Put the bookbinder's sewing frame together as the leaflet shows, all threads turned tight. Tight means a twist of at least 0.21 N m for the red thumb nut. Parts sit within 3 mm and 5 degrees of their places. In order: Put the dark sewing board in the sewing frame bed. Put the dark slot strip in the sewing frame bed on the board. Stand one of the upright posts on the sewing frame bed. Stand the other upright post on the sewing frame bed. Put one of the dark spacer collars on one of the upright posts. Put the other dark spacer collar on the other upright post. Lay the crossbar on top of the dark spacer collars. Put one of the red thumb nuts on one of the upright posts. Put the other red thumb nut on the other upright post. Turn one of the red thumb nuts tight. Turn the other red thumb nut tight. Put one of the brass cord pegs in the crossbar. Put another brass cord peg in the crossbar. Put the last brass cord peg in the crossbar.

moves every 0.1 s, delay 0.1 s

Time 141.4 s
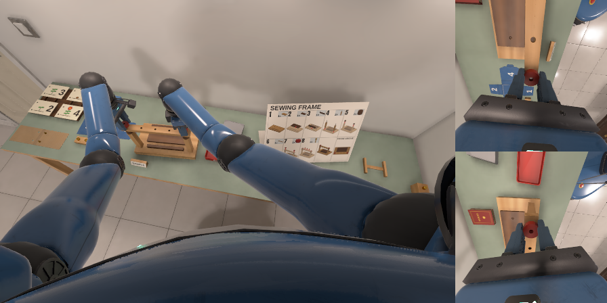C562 R457686371501600500492500400028e508617310 L395686377501600500457500410029e423625303

R501499499500556500500 L500498500501555500500
R501499499501555500500 L501498500501556500500
R500499499501555500500 L501498500501556500500
R500499499500556500500 L501498500501556500500
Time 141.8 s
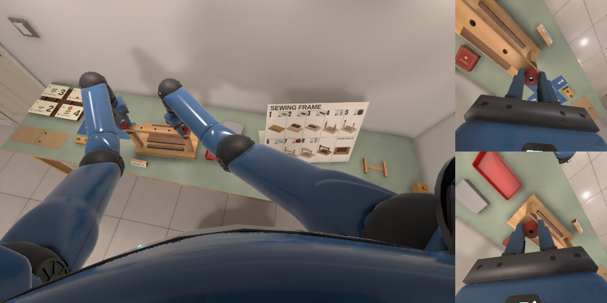C562 R457686371500600500420500440028e508617310 L395686377501600500404501472029e423624303

R500499500500556501500 L500499500501555500500
R500499500500555500500 L500499499501555500500
R500499500500555500500 L501499499501556500500
R500499499500556500500 L501499500501556500500
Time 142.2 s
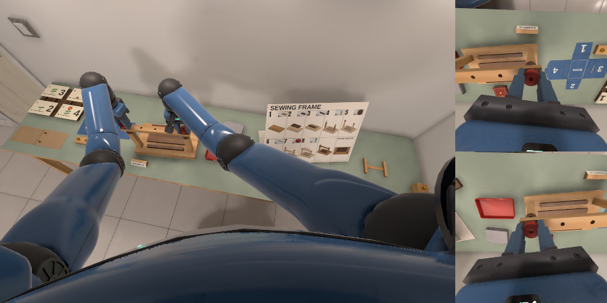C562 R457686371500600500402500520028e508617310 L395686377500600500416500554029e423625303

R501499499500556500500 L500499500500555500500
R500499499500556500500 L500499499500555500500
R500499500500555500500 L500499499501556500500
R500499500500555500500 L501499499501556500500
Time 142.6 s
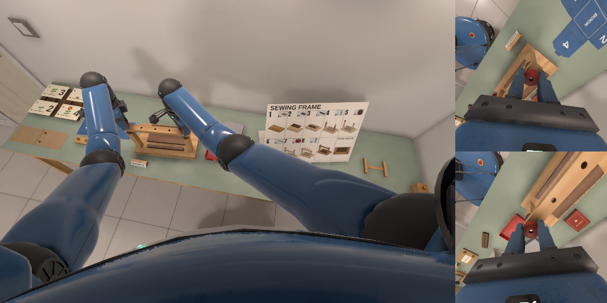C562 R457686371500600500450500587028e508617310 L395686377500600500484500599029e423625303

R501499499500556500500 L500499499500555500500
R501499499501556500500 L500499499500555500500
R500499499500555500500 L500499499500555500500
R500499500500552500511 L501499499500552500511
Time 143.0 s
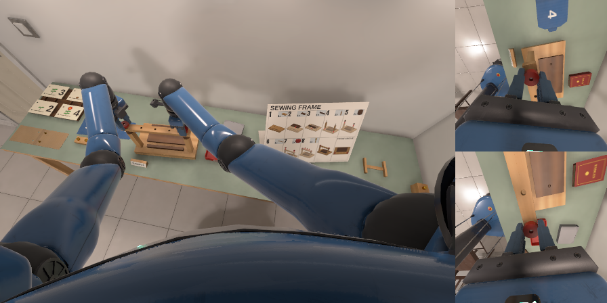C562 R457686371500600500532500595028e508617310 L395686377500600500563500578029e423625303

R500499500500532500500 L500499499500532500500
R500499499500511500500 L500499499500511500500
L500499499500502500500
R501500499500496500500 L501499500500497500500
